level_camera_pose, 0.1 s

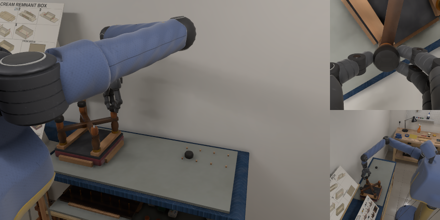R -258 571 1285, -3 100 -2, -57 0 82, 36, tips 0 -30 176, 15 30 178, -15 29 177. Base. Camera 801, 0 41 91, 100 -1 0
R435643571497600498443500582036t500500500i500500500m500500500 B500500500

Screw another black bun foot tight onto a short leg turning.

R435642571496600499477501597022t500512497i500489497m500490497
